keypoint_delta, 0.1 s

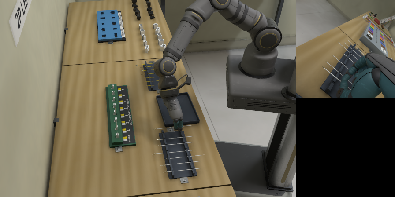R 102 812 841, 11 99 2, 13 0 -99, 0, tips 14 33 90, 16 41 91, 5 37 55. Base. Camera 1647, 0 63 78, 100 0 0

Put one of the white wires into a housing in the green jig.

R494477501507499500506499500t500503498i501496498m500499502 B500500500
